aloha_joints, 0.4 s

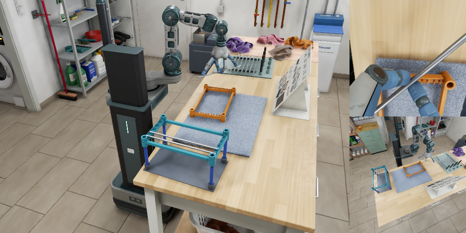R joints 63 12 -6 117 0 69 56, 213 -426 1018, 0 0 -100, -64 -77 0, 2, tips 0 -8 156, 117 0 143, 0 13 156, -117 0 144. Torso joints 572. Base. Camera -1454 -871 1812, 76 35 -55, 39 -92 -4
[1.098, 0.205, -0.110, 2.046, -0.008, 1.201, 0.970, 0.01, 0.000, -0.008, 0.156, 0.117, 0.000, 0.143, 0.000, 0.013, 0.156, -0.117, 0.000, 0.144, 0.572, 0.000, 0.000, 0.000]

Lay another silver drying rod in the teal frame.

[1.267, 0.306, -0.160, 2.034, -0.008, 1.265, 0.891, 0.00, 0.000, 0.005, 0.149, 0.111, 0.000, 0.148, 0.000, -0.009, 0.142, -0.111, 0.000, 0.148, 0.572, 0.000, 0.000, 0.000]
